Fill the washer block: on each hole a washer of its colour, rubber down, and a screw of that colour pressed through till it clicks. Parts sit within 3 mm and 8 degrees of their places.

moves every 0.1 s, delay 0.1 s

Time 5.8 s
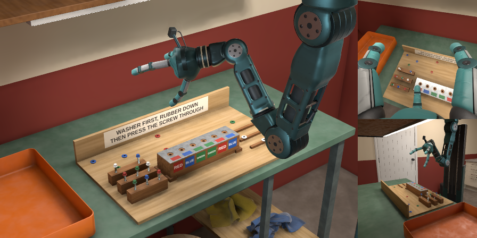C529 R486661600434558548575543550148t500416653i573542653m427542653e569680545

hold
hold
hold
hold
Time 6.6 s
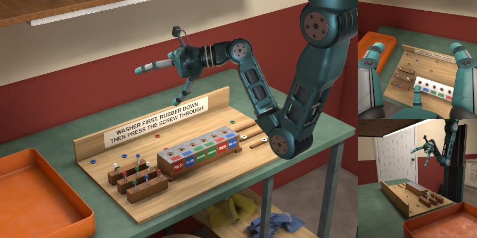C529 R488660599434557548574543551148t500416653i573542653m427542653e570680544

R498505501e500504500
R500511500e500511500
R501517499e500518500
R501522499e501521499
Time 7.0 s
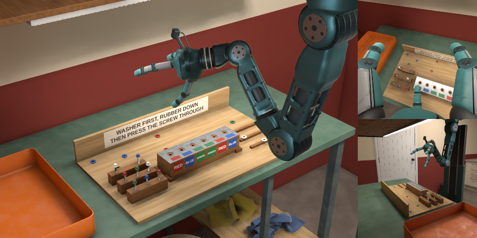C529 R487662599434557548575543551148t500416653i573542653m427542653e570682544

R500527500e503522497
R499525501e502522498
R500522501e500521500
R500520500e500521501
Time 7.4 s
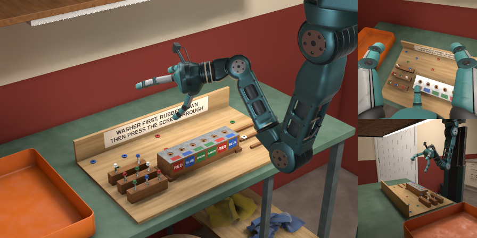C529 R488672599434557548574543551148t500416653i573542653m427542653e571691543

R501520500e500521500
R500520500e500521500
R500522500e500521500
R500522500e500522500
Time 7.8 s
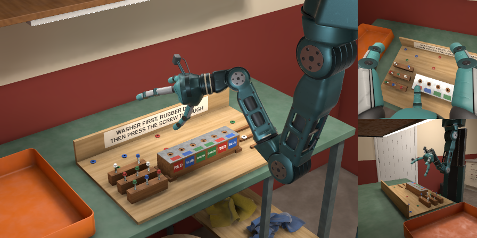C529 R488681599434557548574543551148t500416653i573542653m427542653e571700543

R500521500e500522501
R500520500e499521501
R500519500e499521501
R500516500e497520503
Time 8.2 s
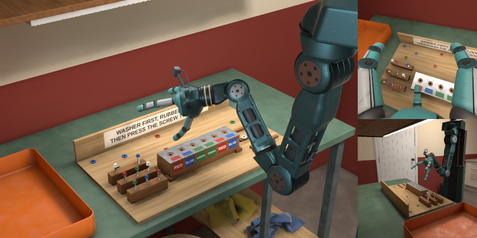C529 R488690599434557548575543551148t500416653i573542653m427542653e571710543

R500509500e497514503
R500503500
hold
hold
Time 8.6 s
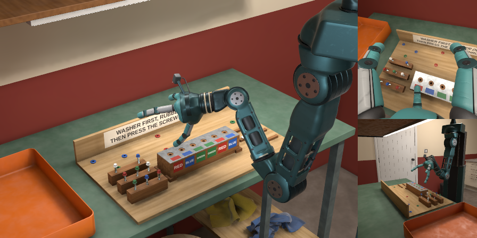C529 R488695599434557548575543551148t500416653i573542653m427542653e570715544

hold
hold
R489504499497500500500
R476507499493500501500
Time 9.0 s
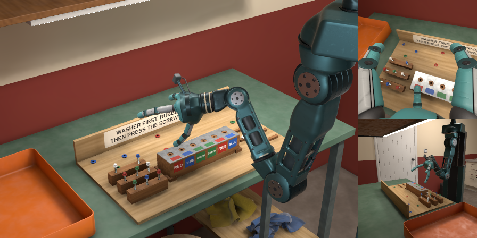C529 R488695599434557548575543551148t500416653i573542653m427542653e570715544

R463511498487501502500
R455514498482501502500
R451514498478501503500
R451514498476502503500
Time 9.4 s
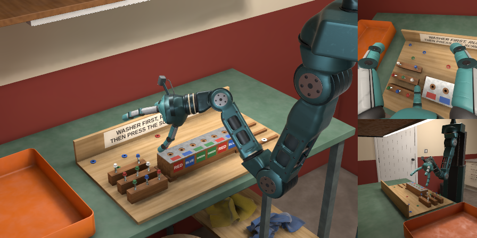C529 R474699599433563539574553542148t500416653i573542653m427542653e563713548

R451514498474502502500
R451514498473502502500
R451514498472503501500
R451515498473503500500
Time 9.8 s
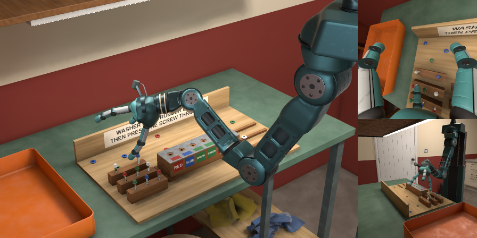C529 R453705597431571515573567517148t500416653i573542653m427542653e551707555

R450515498475503500500
R452515498477503500500
R458513498482502499500
R465510499487502499500
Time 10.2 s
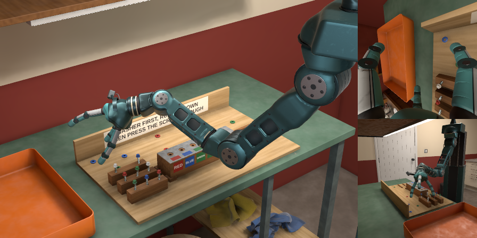C529 R432712596432572491573568489148t500416653i573542653m427542653e537697562

R474507499491501500500
R483505499495501500500
R492503500
hold
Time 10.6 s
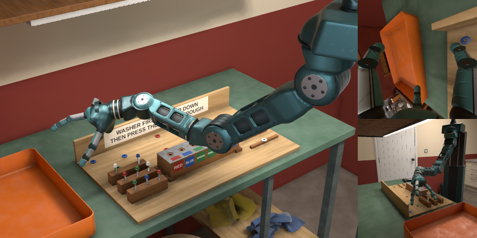C529 R421715596432571482573565478148t500416653i573542653m427542653e528688566

hold
hold
hold
R500504500e500504500
R500509500e500510500
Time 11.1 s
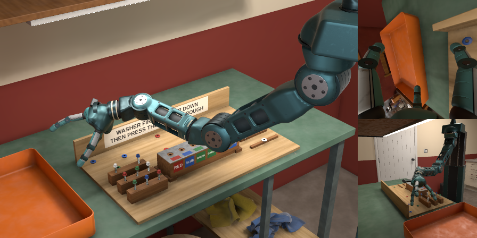C529 R420715596432571482573564478148t500416653i573542653m427542653e527688566

R500512500e500512500
R500507500e500508501
R500502500
hold
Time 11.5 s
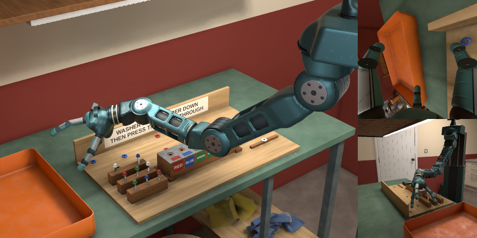C529 R420719596432571482573564478148t500416653i573542653m427542653e527692566

hold
hold
R502507506
R504513511
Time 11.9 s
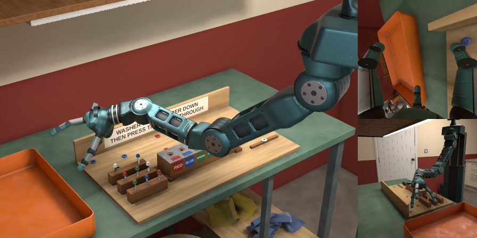C529 R420719596432571482573565478148t500416653i573542653m427542653e527692566

R503515510
R501513504
R500509501
R500506499
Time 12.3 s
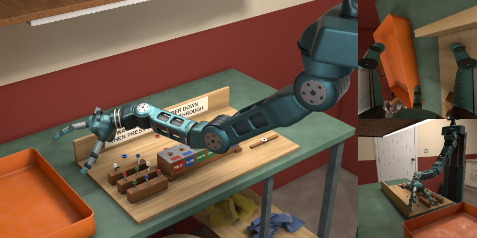C529 R421725599432571482573564477148t500416653i573542653m427542653e527690568

R504503498
R509502495
R516501493
R521500490
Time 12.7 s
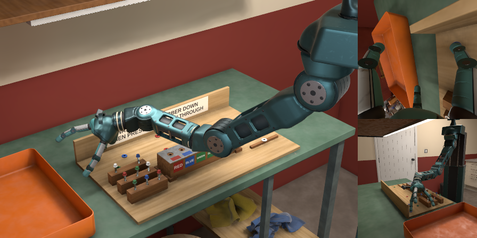C529 R423726598432571482573565478148t500416653i572542653m427542653e529693567

R524500489
R523500489
R518500491
R512499494
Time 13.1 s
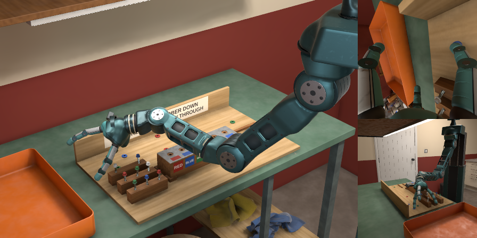C529 R432726594432571482573565478148t500416653i572542653m427542653e538702562

R506493497
R502488499
R500490500
hold
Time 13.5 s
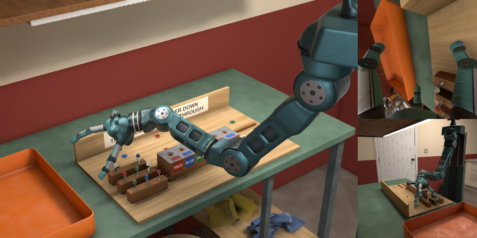C529 R435723592432571482573565478148t500416653i573542653m427542653e540704560

hold
hold
R502492506503501499500
R505484513508503499500
R508482521513505498500
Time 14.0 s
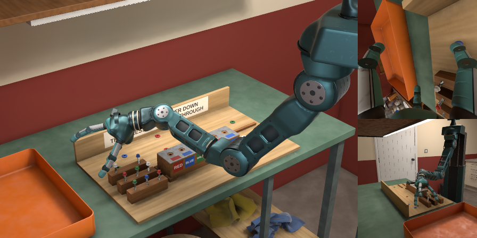C529 R436722593432572483573564478148t500416653i573542653m427542653e540704560

R510487524515506497500
R511491525516506497500
R511495525517506498500
R510497525517506498500
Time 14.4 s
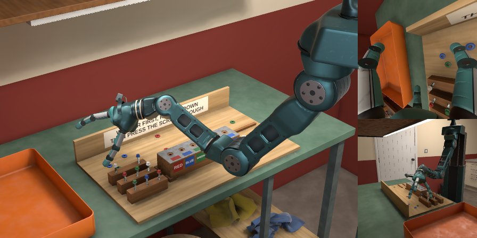C529 R440716603434575504574565486148t500416653i573542653m427542653e541705561

R510498526517506498500
R511502527516506498500
R511507526515506498500
R507510518511504499500
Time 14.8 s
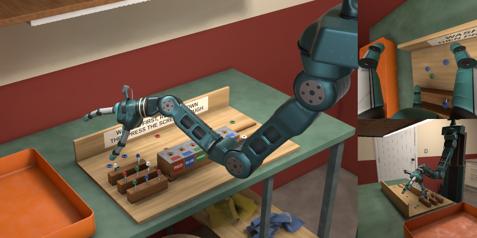C529 R444715614438574528576565495148t500416653i573542653m427542653e543706560

R504510510506503500500
R502507504
hold
R500500500501500500500
